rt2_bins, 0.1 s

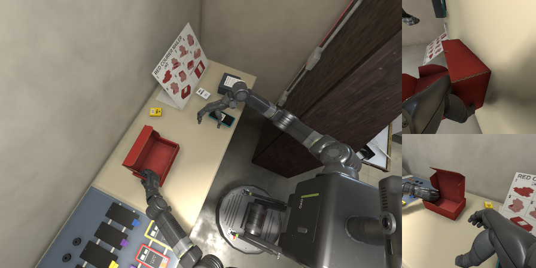R 523 -264 1032, -8 52 -85, 99 14 0, 83, tips 15 -3 124, 21 95 125, 4 96 125, -12 96 122, -27 95 107. L 723 102 902, 82 7 -57, -3 100 8, 11, tips 16 -35 123, 20 -61 125, 4 -60 124, -13 -59 121, -27 -60 109. Base. Camera 411 136 1873, 14 -36 -92, -91 -40 2

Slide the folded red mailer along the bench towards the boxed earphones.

0 128 128 128 128 128 128 35 128 128 128 128 128 128 128 128 128 128 128 128 128 128 128 127 128 129 128 130 129 197 128 129 128 128 127 128 128 127 128 128 127 128 128 128 128 128 128 128
